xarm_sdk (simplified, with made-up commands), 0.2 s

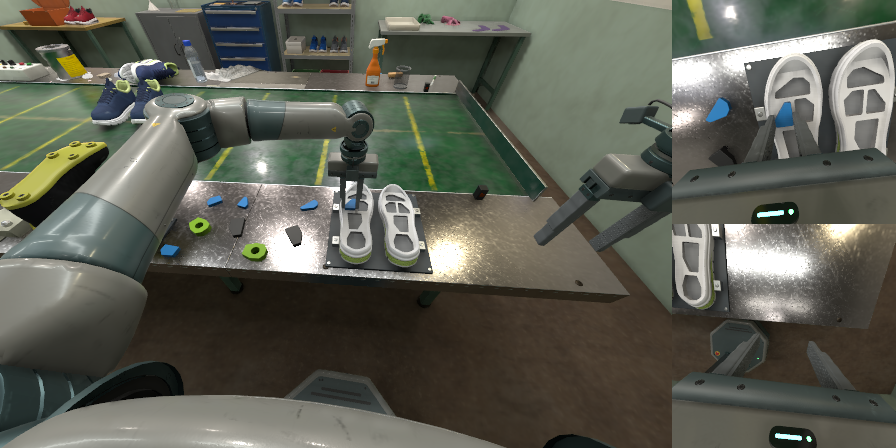R 440 -393 207, 0 0 -100, 0 -100 0, 88. L 637 35 53, 0 0 -100, 6 -100 0, 32. Base. Head 8 49. Camera 132 9 548, 64 9 -76, 14 -99 0
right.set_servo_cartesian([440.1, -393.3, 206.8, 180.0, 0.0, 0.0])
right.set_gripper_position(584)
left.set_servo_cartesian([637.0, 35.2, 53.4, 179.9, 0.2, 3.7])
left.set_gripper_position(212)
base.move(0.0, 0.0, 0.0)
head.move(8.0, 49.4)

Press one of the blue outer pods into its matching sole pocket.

right.set_servo_cartesian([440.5, -393.4, 206.6, 179.9, 0.0, 0.0])
left.set_servo_cartesian([637.2, 35.1, 51.9, 179.9, 0.3, 3.7])
left.set_gripper_position(136)
base.move(0.0, -0.2, 0.0)
head.move(7.9, 49.4)
